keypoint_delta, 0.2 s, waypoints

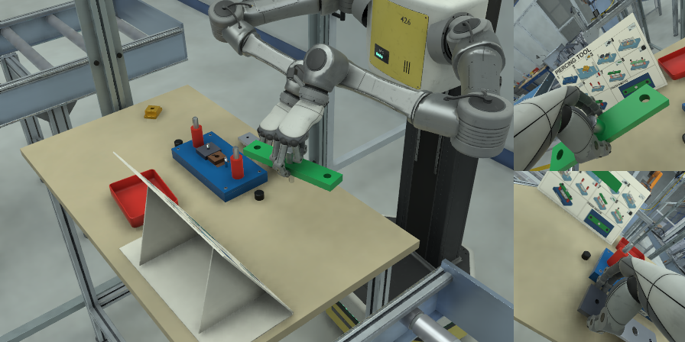R 6 949 1352, 0 100 0, -80 0 -60, 48, tips 13 16 134, 26 80 136, 7 81 136, -11 46 60. L 34 789 1095, 0 100 0, 63 0 78, 41, tips 14 -21 134, 26 -78 135, 7 -79 135, -11 -47 60. Base. Camera 986, -3 59 81, 100 5 0

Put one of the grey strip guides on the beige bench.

R505512500489499491513500509t500528494i499486497m499486496r500500500 L500498501491500488510500511t502457484i497523493m498522492r500501500 B500500500
